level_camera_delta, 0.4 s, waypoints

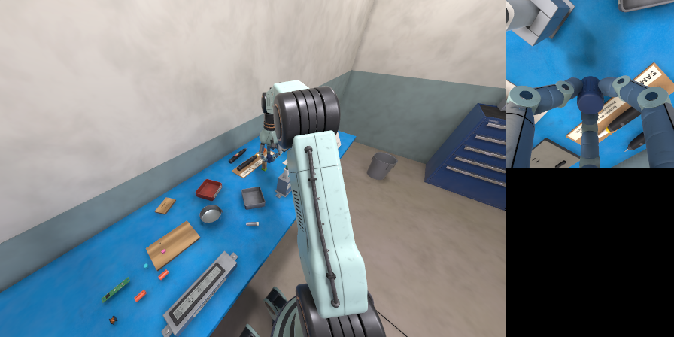R 77 465 633, 2 100 -2, -88 3 47, 19, tips 0 -16 146, 15 10 147, -15 9 146. Base. Camera 610, 0 64 77, 100 0 0

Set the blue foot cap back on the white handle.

R529452478503419507486t500516492i480488488m518490489 B500500500
